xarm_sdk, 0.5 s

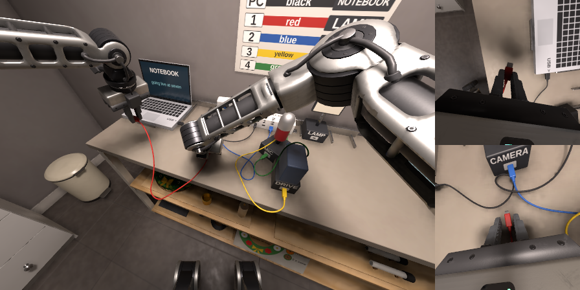R 495 29 16, 56 -12 -82, -21 -98 0, 26. L 523 274 141, 18 21 -96, 77 -64 0, 15. Base. Head 0 46. Camera 121 0 423, 70 0 -72, 0 -100 0
right.set_servo_cartesian([495.4, 29.0, 16.0, 179.9, -34.8, -12.2])
right.set_gripper_position(199)
left.set_servo_cartesian([522.7, 274.4, 140.9, 179.9, -15.9, 50.1])
left.set_gripper_position(116)
base.move(0.0, 0.0, 0.0)
head.move(0.0, 45.9)

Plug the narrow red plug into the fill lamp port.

right.set_servo_cartesian([491.4, 28.9, 16.0, 179.9, -34.9, -12.7])
right.set_gripper_position(0)
left.set_servo_cartesian([522.6, 274.2, 140.9, 179.9, -15.9, 50.1])
left.set_gripper_position(0)
base.move(0.0, -0.1, 0.0)
head.move(-0.1, 45.8)
